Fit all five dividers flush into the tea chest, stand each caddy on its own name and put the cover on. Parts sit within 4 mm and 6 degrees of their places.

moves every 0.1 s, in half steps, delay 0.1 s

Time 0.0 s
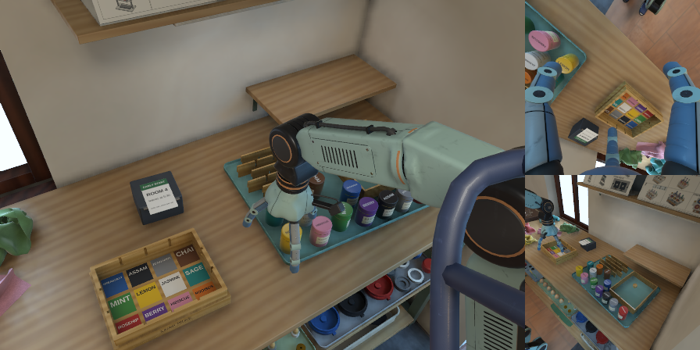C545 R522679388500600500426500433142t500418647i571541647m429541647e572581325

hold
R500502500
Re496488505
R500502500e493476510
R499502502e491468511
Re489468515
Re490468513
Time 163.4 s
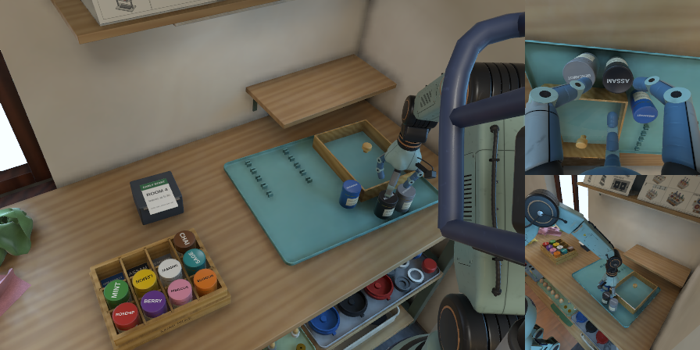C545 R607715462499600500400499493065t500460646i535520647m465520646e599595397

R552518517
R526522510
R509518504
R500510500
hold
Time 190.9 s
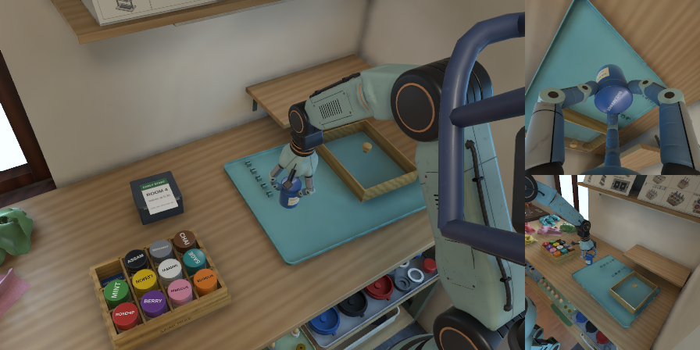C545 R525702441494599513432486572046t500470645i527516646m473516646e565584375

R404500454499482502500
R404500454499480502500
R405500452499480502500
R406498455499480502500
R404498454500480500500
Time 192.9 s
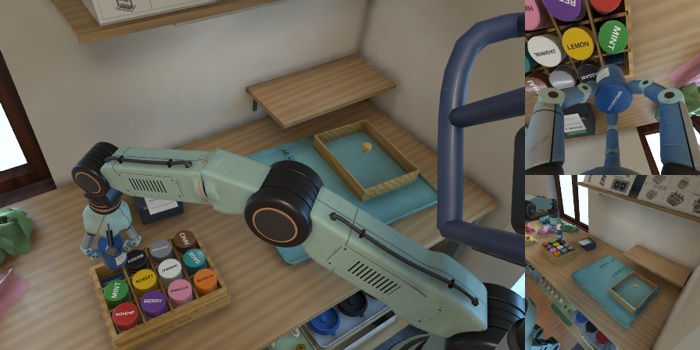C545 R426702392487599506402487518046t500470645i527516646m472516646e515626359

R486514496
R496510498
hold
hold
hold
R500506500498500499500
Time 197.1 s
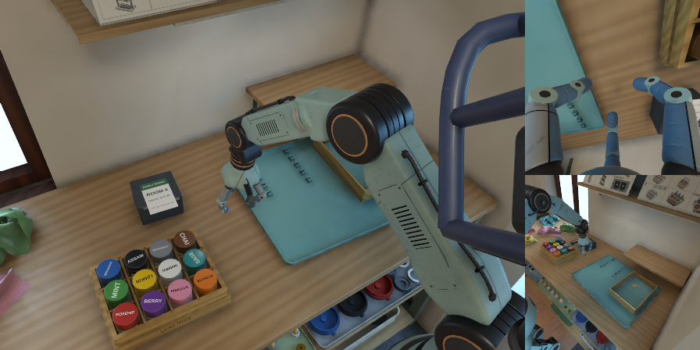C545 R498715443492599507402491520065t500460646i535520646m465520646e549601384

R594500565
R594500565502500496500
R592500564502502496500
R594500565502502496500
R590500563
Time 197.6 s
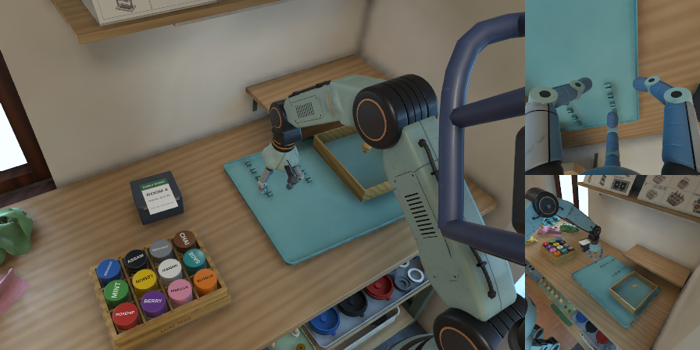C545 R526715462495600508403493521065t500460646i535520646m465520646e563602394

R590500563502502496500
R594500565
R593500562
R592500564503502497500
R592502564
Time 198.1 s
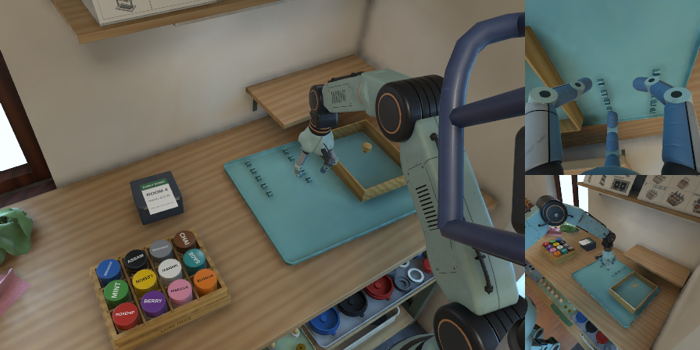C545 R549715478496600509403494522065t500460646i535520646m465520646e572606401

R592500564
R592500564502502496500
R592500564
R591500561
R589500560
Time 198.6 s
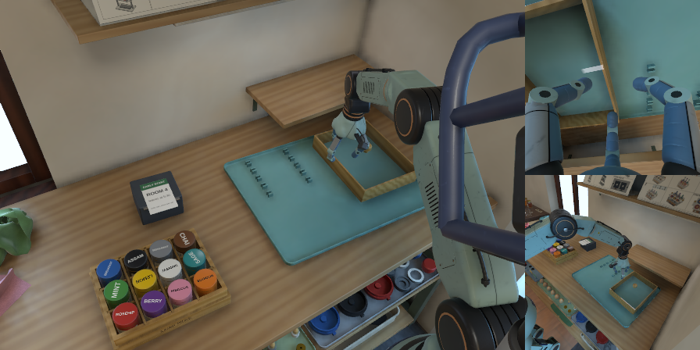C545 R574715496498599510403496523065t500460646i535520646m465520646e584617410

R585502559502500496500
R568504548
R551508537
R529512522
R514516508
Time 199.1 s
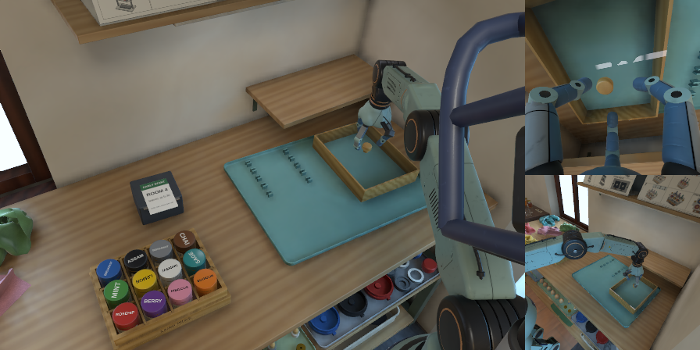C545 R596716510500599510403497523065t500460646i535520646m465520646e596638418

R503512503
hold
hold
hold
R500508500t500511500i490494500m510494500
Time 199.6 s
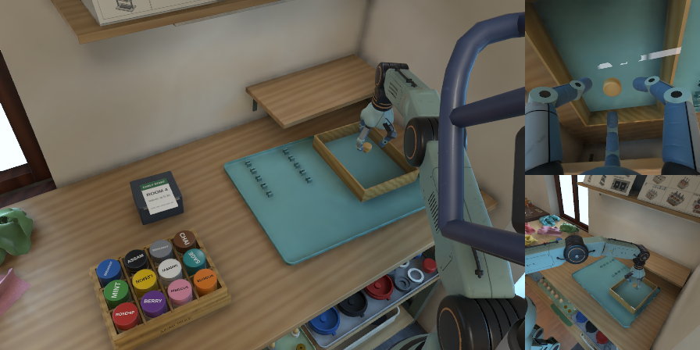C545 R596718511500599511403498523065t500460646i535520646m465520646e596639419

R503518499
R503526499t500511500i490494500m510494500
R500528500t500511501i490494500m510494500
R500522500t500510501i490494500m510494500
R500512500t500511500i490494500m510494500
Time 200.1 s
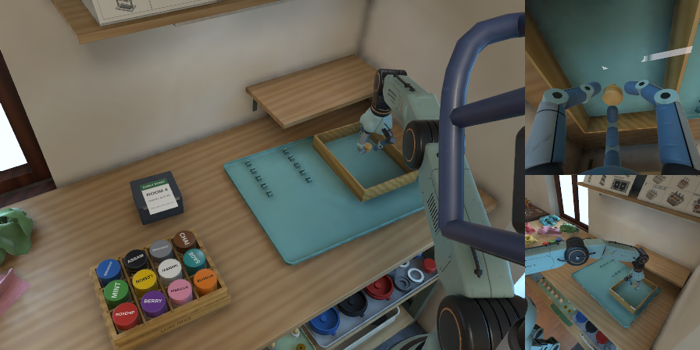C545 R597724511500599511403498523031t500477647i521512647m479512647e596642419

R500504500t500503499i496498499m504498499
Rt500512494i485491492m515491492
Rt500522487i472484480m528484480
Rt500529482i466480472m535480472
Rt500528483i466481473
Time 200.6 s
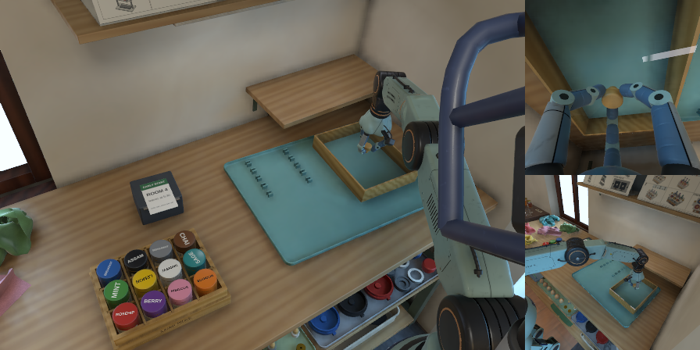C545 R597725511500599511403498523022t500481645i517509645m483510646e596642419

R500498500t500527484i467481474
R500488500
R500476500
R500466500
R500464500
R500478500
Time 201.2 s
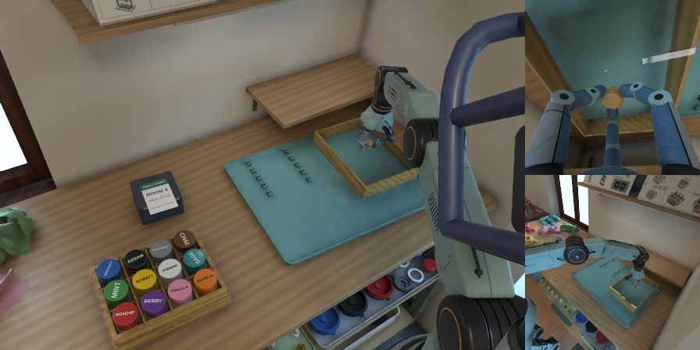C545 R597719511500599511403497523022t500481645i517509645m483510646e596639419

R500492500
hold
hold
R500484500
R499466497
R492440490502498501500
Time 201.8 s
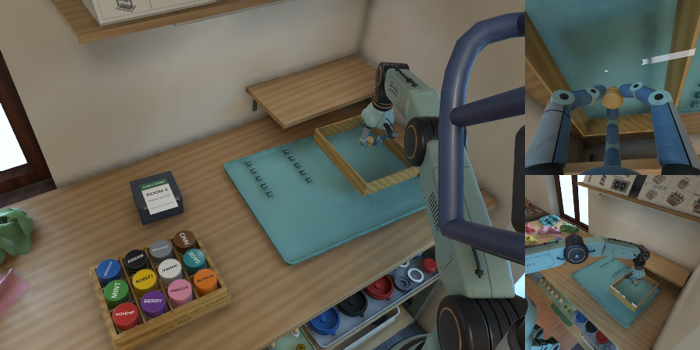C545 R597717511500599511403498523022t500481645i517509645m483510646e596637418

R481424478500494500500
R462430458500486500500
R443450437500480500500
R431472425500476500500
R425488420498472499500i466482474
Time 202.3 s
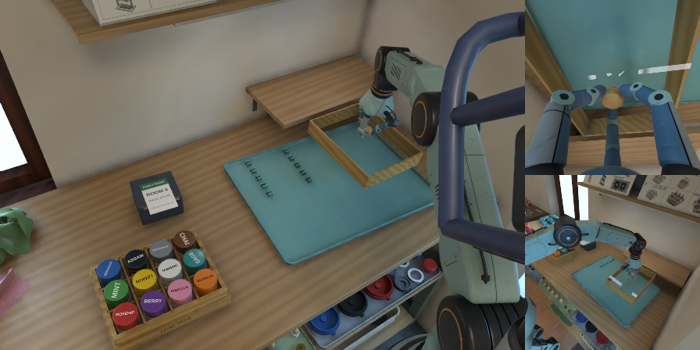C545 R587701500498599512401497512022t500481645i517509645m483510646e590611408

R425498420498470499500
R426498420498470499500
R425498418497470501500
R425498420499472502500
R425498420500472500500
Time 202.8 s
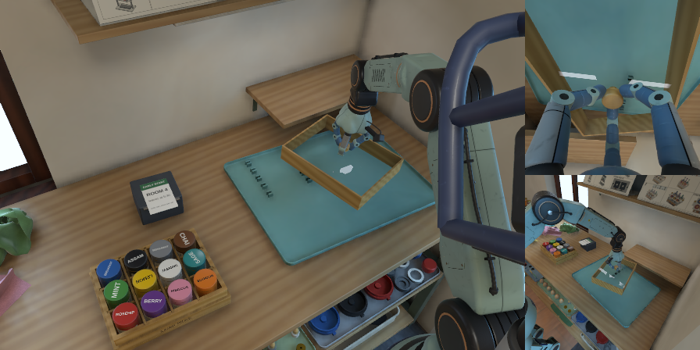C545 R566701478496599510401497484022t500481645i517510645m483510646e581595394

R425496420498472499500
R422498421497470501500
R420498424497470501500
R419498428500472500500
R418498430500472500500
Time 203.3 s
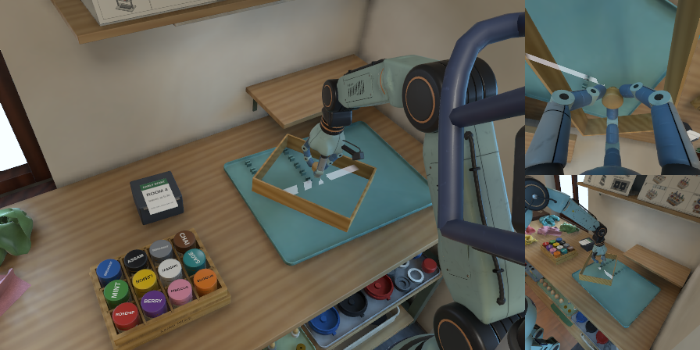C545 R545701457493599509409498458022t500481645i517510645m483510646e572587383

R415498431497472501500
R416498433497472501500
R412498433500470500500
R411496435500470500500
R412496438499472502500
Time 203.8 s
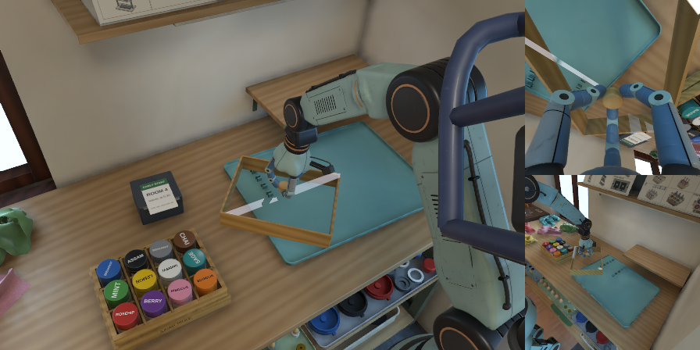C545 R524701440492599507422498437022t500482645i517510645m483510646e565585376

R411498440499472502500
R410498437499472502500
R410498437499472502500
R410498437498470499500
R410498437498470499500
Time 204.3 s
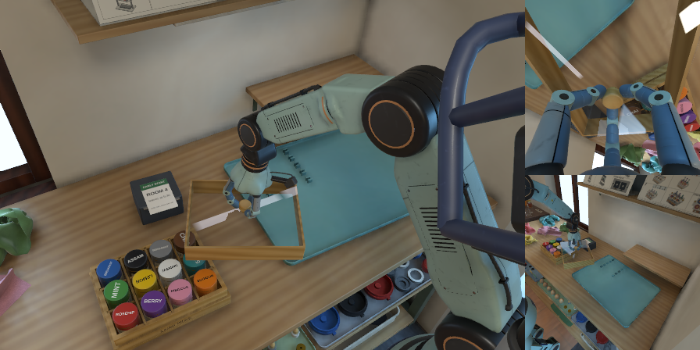C545 R499701422490599504442498419022t500482645i517510645m483510646e555586370

R412498438499472502500
R412498438499472502500
R412498438499472502500
R410498437499472502500
R415498441499478502500
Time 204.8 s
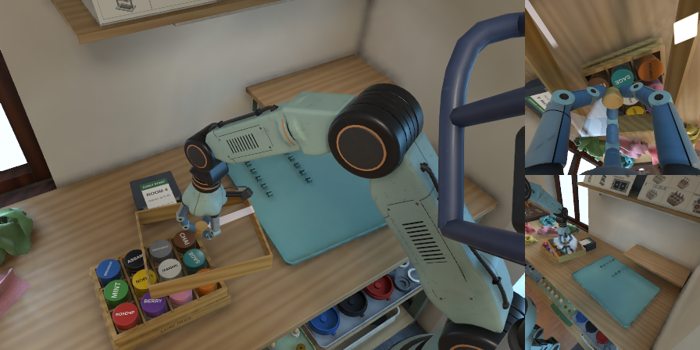C545 R475701405490599501466497406022t500482645i517510645m483510646e543591364

R421498447499484502500
R433500454500490500500
R447504463500494500500
R467506476
R483506488
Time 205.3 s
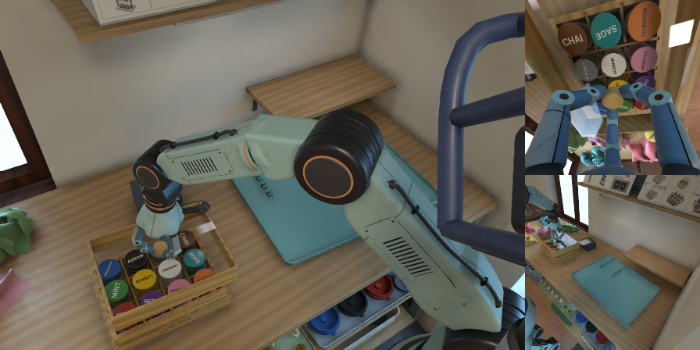C545 R455702391490600499480498402022t500482645i516510645m483510646e532599360

R494502495
R498500499
hold
hold
R503504499
